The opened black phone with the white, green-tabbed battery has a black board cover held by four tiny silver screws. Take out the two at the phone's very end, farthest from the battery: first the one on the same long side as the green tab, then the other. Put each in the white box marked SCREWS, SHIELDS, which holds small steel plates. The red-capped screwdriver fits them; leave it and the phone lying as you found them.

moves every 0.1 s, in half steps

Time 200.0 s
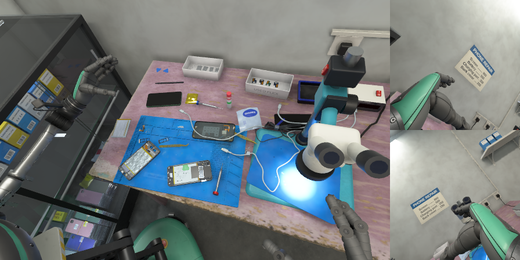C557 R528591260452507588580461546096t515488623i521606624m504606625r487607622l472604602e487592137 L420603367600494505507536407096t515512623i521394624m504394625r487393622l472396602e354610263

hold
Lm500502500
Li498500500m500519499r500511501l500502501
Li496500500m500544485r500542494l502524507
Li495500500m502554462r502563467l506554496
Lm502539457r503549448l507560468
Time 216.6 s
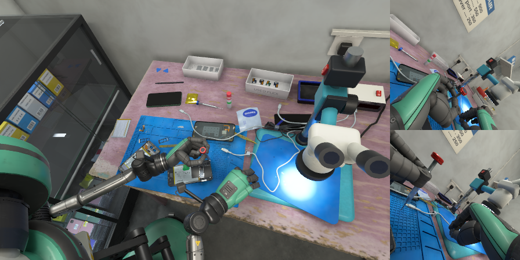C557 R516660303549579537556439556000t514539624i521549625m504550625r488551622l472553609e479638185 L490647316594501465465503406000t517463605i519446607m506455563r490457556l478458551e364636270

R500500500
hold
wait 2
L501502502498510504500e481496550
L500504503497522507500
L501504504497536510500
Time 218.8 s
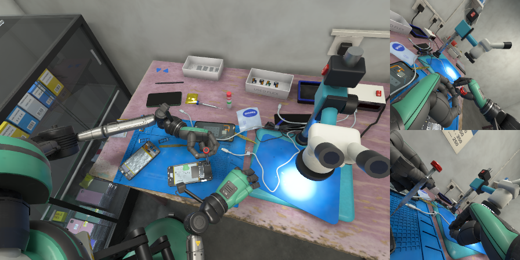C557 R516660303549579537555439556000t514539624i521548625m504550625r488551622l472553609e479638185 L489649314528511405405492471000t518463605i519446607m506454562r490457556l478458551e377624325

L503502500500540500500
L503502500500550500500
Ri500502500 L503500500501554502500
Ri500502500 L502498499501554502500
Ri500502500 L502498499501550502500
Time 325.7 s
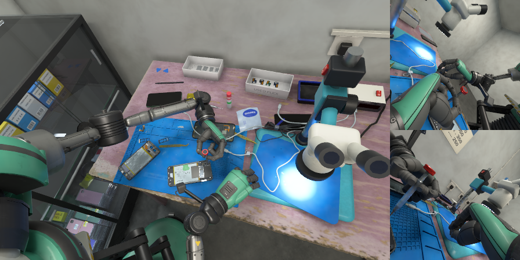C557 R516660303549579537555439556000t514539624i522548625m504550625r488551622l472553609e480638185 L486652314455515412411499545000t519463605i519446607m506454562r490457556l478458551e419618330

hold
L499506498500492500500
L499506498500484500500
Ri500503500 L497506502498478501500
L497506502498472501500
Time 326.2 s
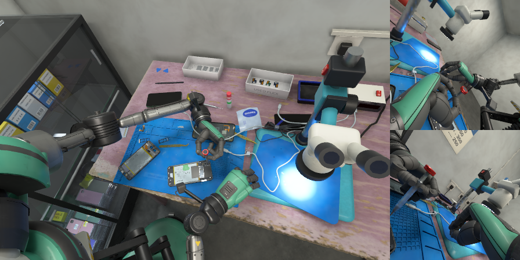C557 R516660303549579537555439556000t514539624i521548625m504550625r488551622l472553609e480638185 L486652314467515407406499534000t519463605i519446607m506454562r490457556l478458551e413620331

L498506501498470501500
L497506500500470500500
L497504500500470500500
L498504501498468501500e437500500
L498506501498468501500
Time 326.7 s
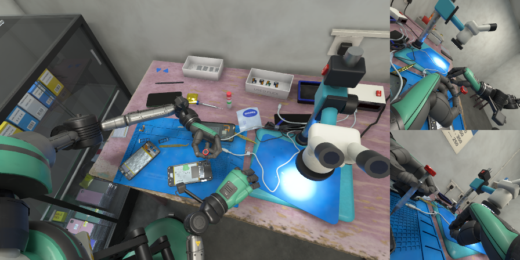C557 R516660303549579537555439556000t514539624i521548625m504550625r488551622l472553609e480638185 L487652314494515401400499506000t519463605i519446607m506454562r490457556l478458551e396622332

L497506500498470501500
L497504500498470501500
L498504501500468500500
L498506501500468500500
L497506500497470500500
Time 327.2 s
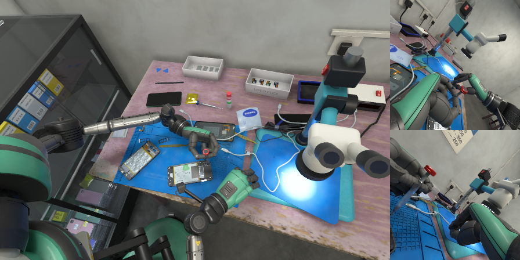C557 R516660303549579537555439556000t514539624i521548625m504550625r488551622l472553609e480638185 L488652315522515403402499478000t519463605i519446607m506454562r490457556l478458551e381622329

L497504500497470500500
L497506500500470500500
L499506498500470500500
L499504498500470500500t501485493i503515489e461514462
L497504500500468500500
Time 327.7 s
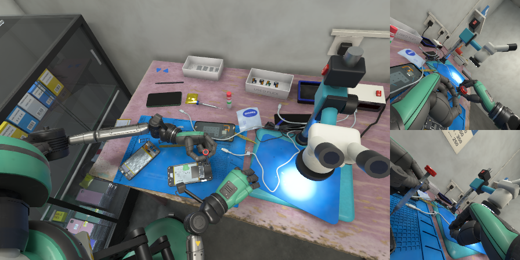C557 R516660303549579537555439556000t514539624i521549625m504550625r488551622l472553609e480638185 L489652315547515413412499452000t519463606i519446607m506454562r490457556l478458551e370623323

L497504500497468500500
L498506501497470500500
L500506500499470498500
L499504498500470500500
L497504500498468501500
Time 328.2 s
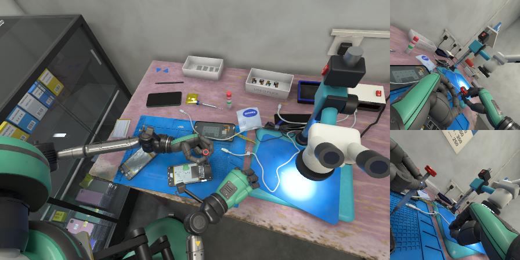C557 R516660303549579537555439556000t514540624i521549625m504550625r488551622l472553609e480638185 L489653315569514429429499430000t519463606i519446607m506454562r490457556l478458551e361626312

L498506501499468498500
L497504500499470498500
L497504500500470500500
L498506501500468500500
L500506500498468501500
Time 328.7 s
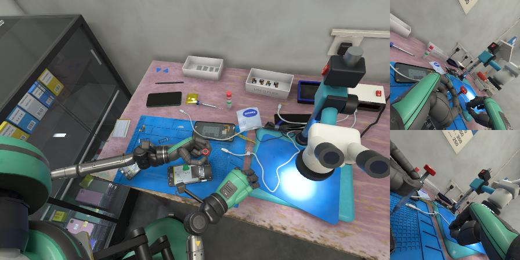C557 R516660303549579537555439556000t514540624i521549625m504550625r488551622l472553609e480638185 L490653316586514452451499413000t519463606i519446607m506454562r490457556l478458551e358630298

L499504498498470501500
L498504501500470500500
L498506501499470498500
L498506501499474498500
L498506501500480500500
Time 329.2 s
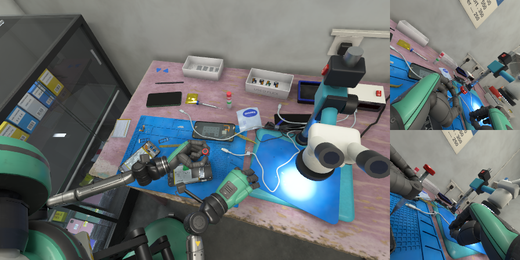C557 R516660303549579537555439556000t514540624i521549625m504550625r488551622l472553609e480638185 L490653317596514474474499403000t519463606i519446607m506454562r490457556l478458551e360635278

Ri501502500 L500506500500488500500
hold
hold
hold
L498502501
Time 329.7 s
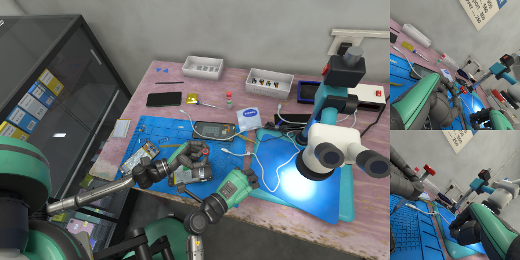C557 R516660303549579537555439556000t514540624i522548625m504550625r488551622l472553609e480638185 L490653317597513478478499403000t519463606i519446607m506454562r490457556l478458551e362635273

L498498501
L500494500
L500492500
L500488500500508500500
L500488500500518500500
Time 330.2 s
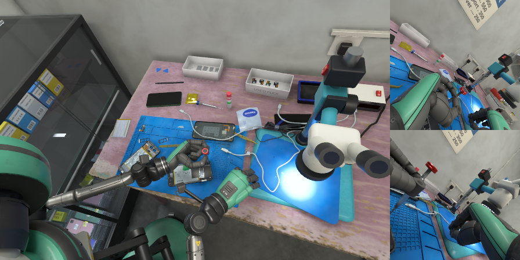C557 R516660303549579537555439556000t514540624i522548625m504550625r488551622l472553609e480638185 L490651317596514474474499404000t518463606i519446607m506454562r490457556l478458551e360635278

L500490503500528500500
L501494502500534500500
L500496500500536500500
L500498500500536500500
L500498500501538502500e505468584
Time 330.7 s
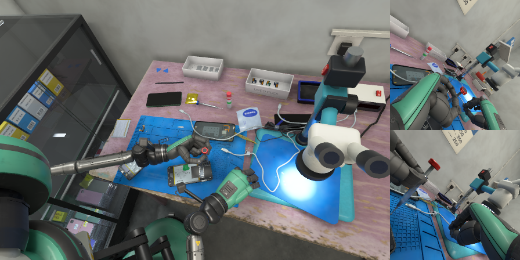C557 R516660303549579537555439556000t514540624i522548625m504550625r488551622l472553609e480638185 L489650316582513445445499417000t518463606i519446607m506454562r490457556l478458551e357628301

L501500502501538502500
L500500503500536500500
Ri500502500 L501500502498536501500
L500498500500538503500e528490544
L500500500501538502500
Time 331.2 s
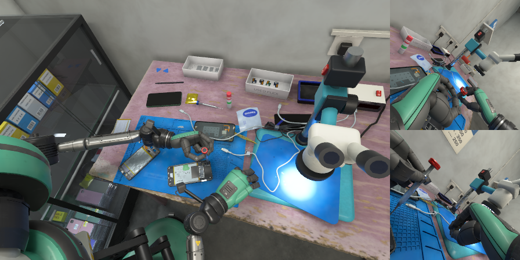C557 R516660303549579537555439556000t514539624i522548625m504550625r488551622l472553609e480638185 L489649315561513422421498438000t518463606i519446607m506454562r490457556l478458551e362623317

L501500502501536502500
L501500502500536500500
L500500500500536500500
L500500500500536500500e549492534
L500498500501536502500
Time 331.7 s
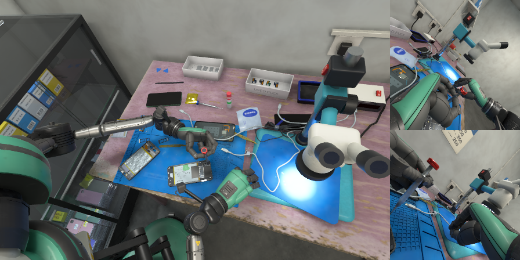C557 R516660303549579537555439556000t514539624i522548625m504550625r488551622l472553609e480638185 L488649315528513405404498472000t518463606i519446607m506454562r490457556l478458551e374622326

L501498502501536502500
L503500500501536502500
L502500499500538500500
L502500499500538500500
L502498499500536500500
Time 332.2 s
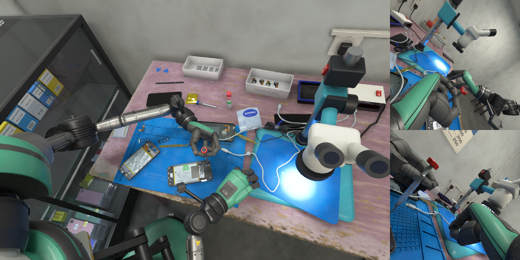C557 R516660303549579537555439556000t514539624i522548625m504550625r488551622l472553609e480638185 L487649315493513401400499507000t518463606i519446607m506454562r490457556l478458551e391622331

L502498499501536502500t501484491
L500498500501536502500
L500498497502538499500
L500500497502536499500e576482503
L502502499501528502500
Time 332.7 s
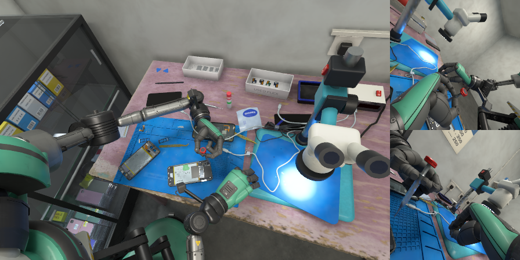C557 R516660303549579537555439556000t514539624i522548625m504550625r488551622l472553609e480638185 L486649315461513409408499539000t517463606i519446607m506454562r490457556l478458551e411620332

L500502500501520502500
L499506498500510500500
L500508500
hold
L500502500
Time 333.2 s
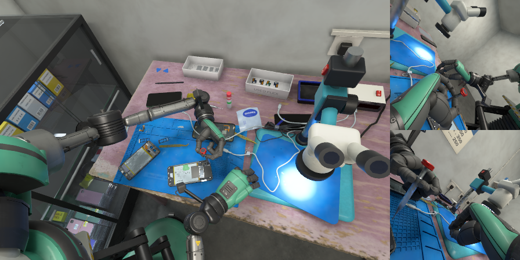C557 R516660303549579537555439556000t514539624i522548625m504550625r488551622l472553609e480638185 L485651315455513411411498545000t517463606i519446607m506454562r490457556l478458551e418618331

hold
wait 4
L498500501
L497500502
L494502502
L494502502
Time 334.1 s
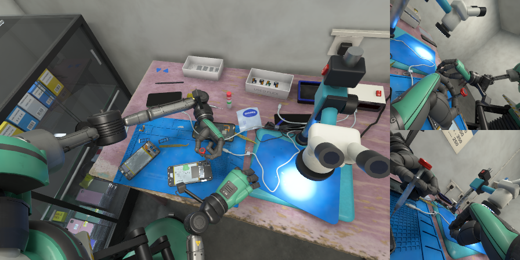C557 R516660303549579537555439556000t514539624i522548625m504550625r488551622l472553609e480638185 L485651315455513411411498545000t517463606i519446607m506454562r490457556l478458551e417618331

L497500502
Lt504485491
Ri500503500 L498500501
hold
hold
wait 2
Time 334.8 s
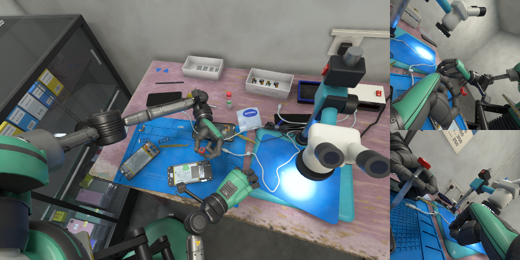C557 R516660303549579537555439556000t514539624i521548625m504550625r488551622l472553609e480638185 L484651316455513411411498545000t518463606i519446607m506454562r490457556l478458551e417618331

L502498499
L502498496
hold
L502500499
hold
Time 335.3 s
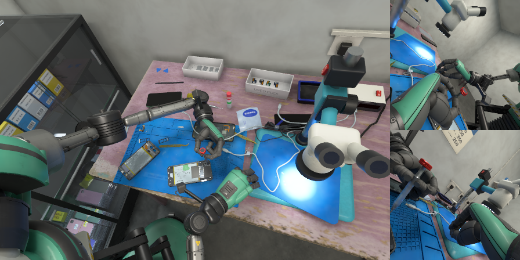C557 R516660303549579537555439556000t514539624i521548625m504550625r488551622l472553609e480638185 L485651315455513411411498545000t518463606i519446607m506454562r490457556l478458551e417618331

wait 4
L502500499
hold
L502500499
L502500499
hold
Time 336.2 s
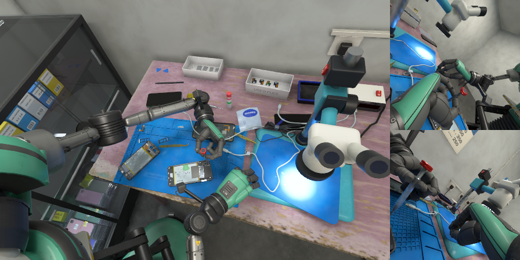C557 R516660303549579537555439556000t514540624i521549625m504550625r488551622l472553609e480638185 L485651315455513411411498545000t518463606i519446607m506454562r490457556l478458551e418618331

L500502500
L500504500
L502504499
L502504496502500499500
L502506496
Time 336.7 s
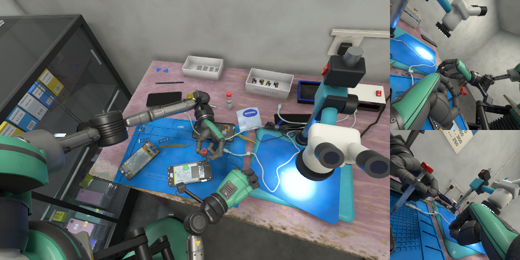C557 R516660303549579537555439556000t514540624i521549625m504550625r488551622l472553609e480638185 L486652315456513411411499545000t519463606i519447607m506454562r490457556l478458551e419618330

L502506499503500500500
hold
hold
L500506500500494500500
L500506500500484500500
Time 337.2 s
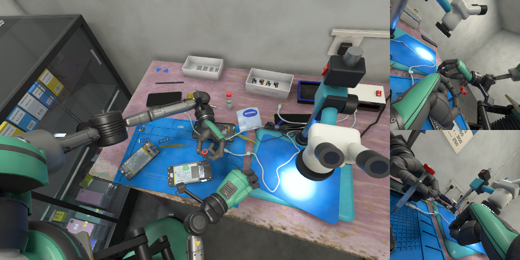C557 R516660303549579537555439556000t514540624i521549625m504550625r488551622l472553609e480638185 L486652314457515411410499543000t519463606i519447607m506454562r490457556l478458551e418619330

L497506500498476501500
L497504500498472501500
L498504501498470501500
L498506501500470500500e435506504
Ri501502500 L498504501500470500500
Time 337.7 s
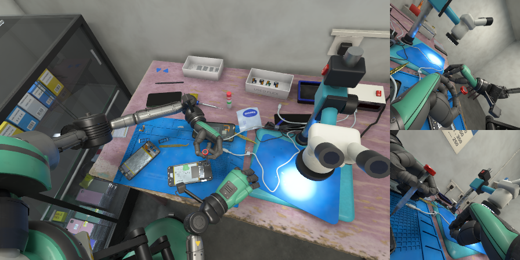C557 R516660303549579537555439556000t514540624i521549625m504550625r488551622l472553609e480638185 L487652314480515403402499520000t519463606i519447607m506454562r490457556l478458551e402621332

L498504501498470501500
L496504501498468501500
L497504500498468501500
L497506500500470500500
L498506501500470500500
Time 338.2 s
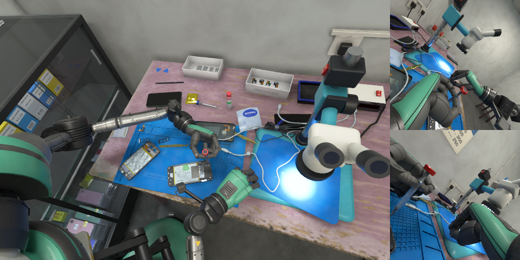C557 R516660303549579537555439556000t514540624i522548625m504550625r488551622l472553609e480638185 L488652314507515401400499492000t519463606i519447607m506454562r490457556l478458551e386622331

L498504501500470500500
L497504500497468500500e449496487
L497506500497468500500
L499506498500470500500
L499504498500470500500e460510467
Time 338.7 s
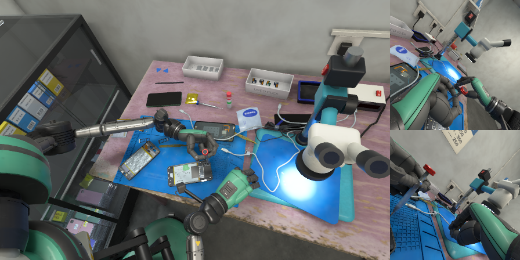C557 R516660303549579537555439556000t514540624i522548625m504550625r488551622l472553609e480638185 L488652315535515407406499465000t519463606i519447607m506454562r490457556l478458551e374621327

L499504498497470500500
L498504501497470500500e463516458
L498504501500468500500
L497504500500468500500
L499504498500470500500
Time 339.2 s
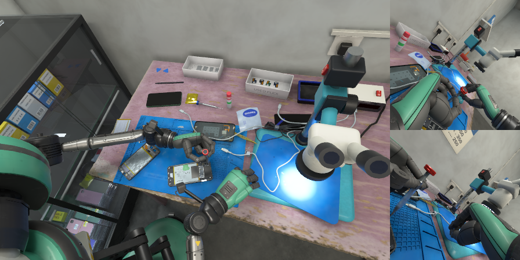C557 R516660303549579537555439556000t514540624i522548625m504550625r488551622l472553609e480638185 L489653315559514421420499440000t519463606i519447607m506454562r490457556l478458551e364624317

L500504500499470498500
Ri500502500 L498504501499470498500
L497504500500468500500
L497504500500468500500
L498504501499470498500
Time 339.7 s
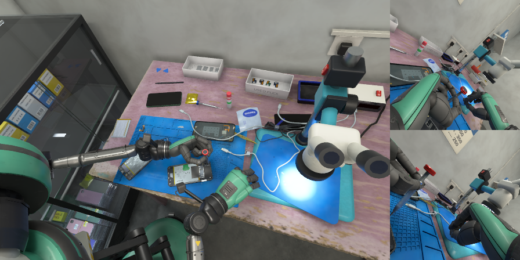C557 R516660303549579537555439556000t514539624i522548625m504550625r488551622l472553609e480638185 L489653316579514440439499420000t519463606i519447607m506454562r490457556l478458551e358628304

L498504501497470500500
L500504500498468501500
L499504498500468500500
L498504501500470500500
L498504501500470500500
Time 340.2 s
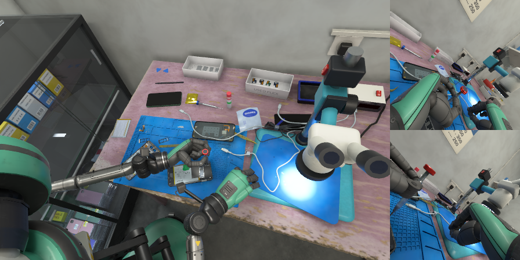C557 R516660303549579537555439556000t514539624i522548625m504550625r488551622l472553609e480638185 L490653317592514464464499407000t519463606i519447607m506454562r490457556l478458551e358633287

L498504501500474500500
L498504501500480500500
L498506501500488500500
hold
Lt500484491i503515490
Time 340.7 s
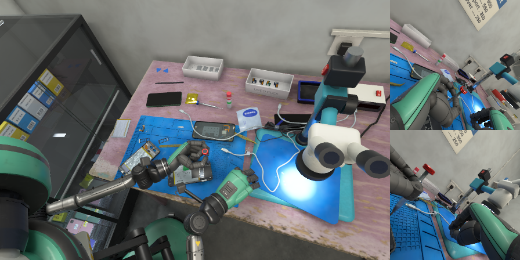C557 R516660303549579537555439556000t514539624i522548625m504550625r488551622l472553609e480638185 L490653317596514478478499403000t519463606i519447607m506454562r490457556l478458551e362635273

hold
L500504500
L500502500
L498498501
L500494503
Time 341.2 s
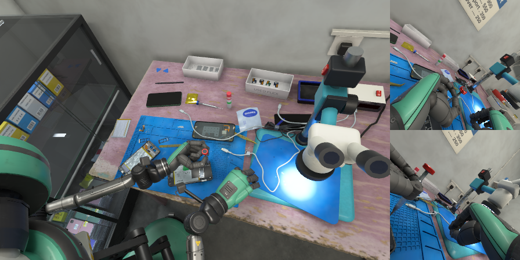C557 R516660303549579537555439556000t514539624i522548625m504550625r488551622l472553609e480638185 L490653317596514478478499402000t518463606i519446607m506454562r490457556l478458551e361635274

L501492502499502498500
L500488500499508498500
L500488500500516500500
L498490501500526500500
L500492503500534500500
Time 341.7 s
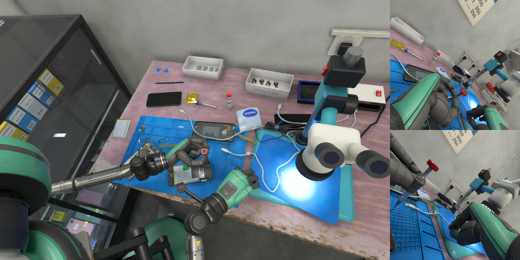C557 R516660303549579537555439556000t514539624i522548625m504550625r488551622l472553609e480638185 L489650317592513463463499407000t517463606i519446607m506454562r490457556l478458551e357632287

L501496502500538500500
L500498500500538500500
L500498500501538502500e506470581
L500500500501536502500
L500500503500536500500
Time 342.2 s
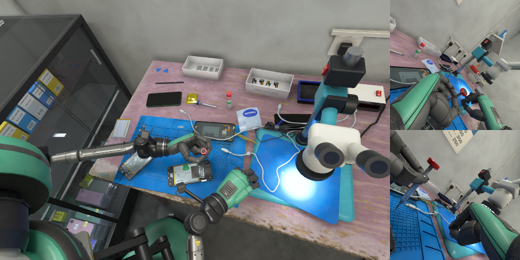C557 R516660303549579537555439556000t514539624i522548625m504550625r488551622l472553609e480638185 L489650316574513434433499425000t517463606i519446607m506454562r490457556l478458551e358625309

L500500503500536500500
L501500502501536502500
L500500500501538502500
L500500500500538503500
Ri500503500 L501500502500536503500
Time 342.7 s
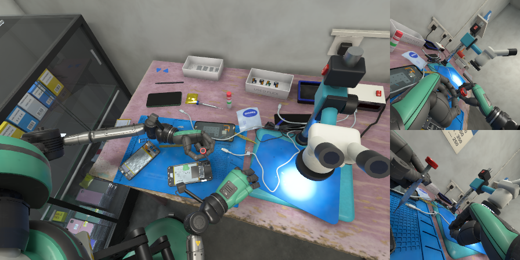C557 R516660303549579537555439556000t514539624i522548625m504550625r488551622l472553609e480638185 L488649315546513412412498453000t517463606i519446607m506454562r490457556l478458551e366622322

L501498502500536500500
L500498500500536500500
L500500500500536500500
L501500502501536502500
L500500500501538502500
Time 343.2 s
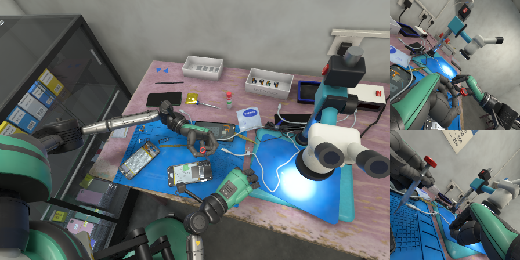C557 R516660303549579537555439556000t514539624i521548625m504550625r488551622l472553609e480638185 L487649315514513402401498485000t517463606i519446607m506454562r490457556l478458551e380622329

L500498500500538500500
L500498500500536500500
L502498499501536502500
L502500499503536500500
L500500500502536499500
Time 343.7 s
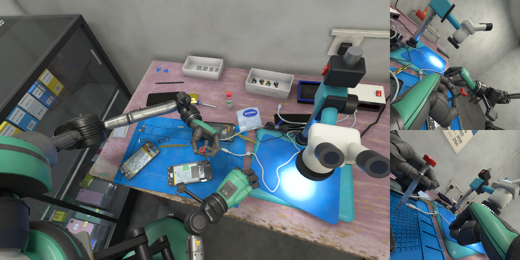C557 R516660303549579537555439556000t514539624i521548625m504550625r488551622l472553609e480638185 L486649315483513402401498517000t517463606i519446607m506454562r490457556l478458551e398622332

L500498500500538500500
L500498497500536500500e576480503
L500500497500528500500t504484491
L500502500501520502500
L500508500
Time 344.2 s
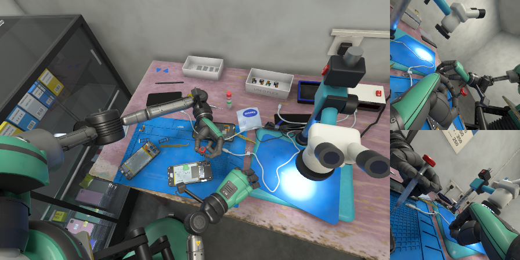C557 R516660303549579537555439556000t514540624i521548625m504550625r488551622l472553609e480638185 L485649315456513411411498545000t518463606i519446607m506454562r490457556l478458551e416618331

L500508500500504500500
L499506498
L499502498
L500502500
hold
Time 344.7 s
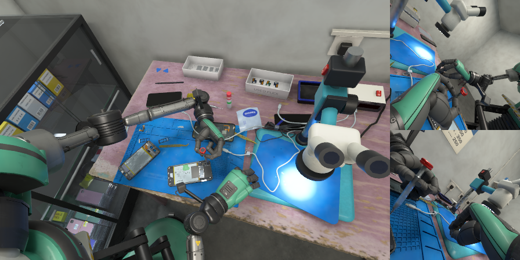C557 R516660303549579537555439556000t514540624i521549625m504550625r488551622l472553609e479638185 L485651315455513412411498545000t518463606i519446607m506454562r490457556l478458551e418618331

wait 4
L502500499
L503502500
hold
L500502500
L500504500
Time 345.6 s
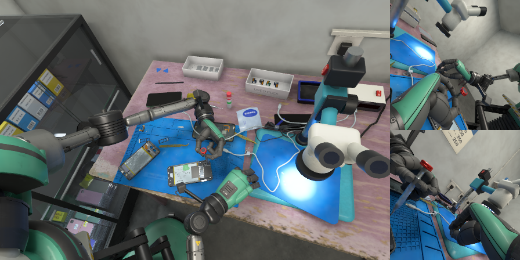C557 R516660303549579537555439556000t514540624i521549625m504550625r488551622l472553609e480638185 L485651315455513412411498545000t518463606i519446607m506454562r490457556l478458551e419618330

L500504500
L500504497502500499500
L502504496
L504506495502500499500
Ri501502500
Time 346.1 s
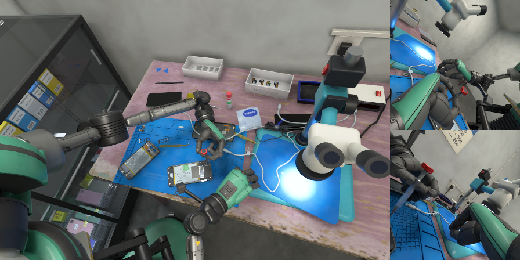C557 R516660303549579537555439556000t514540624i521549625m504550625r488551622l472553609e479638185 L486652315455514412411499545000t519463606i519446607m506454562r490457556l478458551e419618330

hold
hold
L500506500501492502500
L500506500501484502500
L497504500500476500500
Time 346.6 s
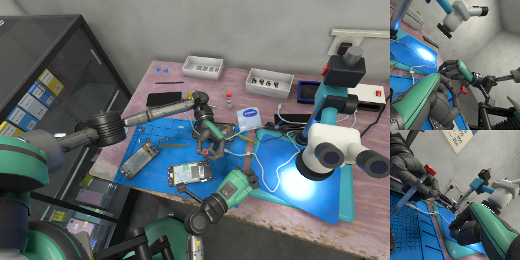C557 R516660303549579537555439556000t514540624i522548625m504550625r488551622l472553609e479638185 L486652314460515410409498540000t519463606i519446607m506454562r490457556l478458551e416619331

L496504501498472501500
L497506502498470501500
L498506501500470500500
L498504501498470501500
L497504500498468501500e437502500
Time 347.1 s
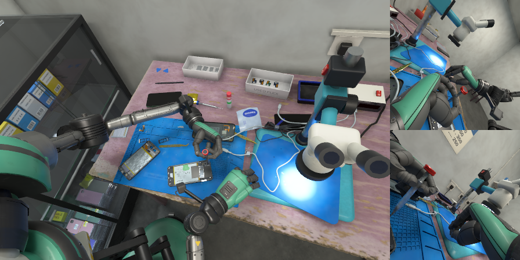C557 R516660303549579537555439556000t514540624i522548625m504550625r488551622l472553609e480638185 L487652314482515403402499518000t519463606i519446607m506454562r490457556l478458551e399622331

L497504500500468500500
L498504501500470500500
L498506501497470500500
L497506500497468500500
L497504500500468500500
